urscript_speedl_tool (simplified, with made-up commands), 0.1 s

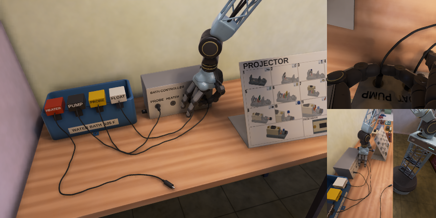R 146 563 846, -1 99 12, -95 3 -32, 0, tips 0 -15 157, 30 97 175, 0 9 159, -30 96 176. Camera 617, -4 56 82, 100 7 0

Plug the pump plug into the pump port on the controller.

speedl(in_tool([-0.001, 0.000, -0.005, 0.00, 0.00, 0.00]), a=5)
rq_move(238)
set_thumb([0.000, -0.071, 0.025])
set_index([0.000, 0.056, -0.034])
set_middle([0.000, 0.097, 0.035])
set_ring([0.000, 0.035, -0.027])
